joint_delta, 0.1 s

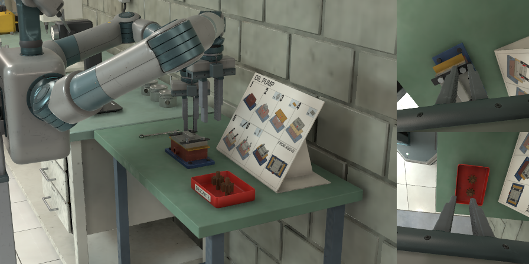R joints 138 53 -120 118 -62 87 147, 480 -302 244, 0 0 -100, 100 0 0, 30. L joints 104 23 -103 102 101 -81 150, 576 64 92, -1 0 -100, 96 -27 -1, 21. Torso joints 642. Camera -249 -1834 756, 39 87 -31, 91 -41 0

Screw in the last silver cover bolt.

L508494510505506493477500
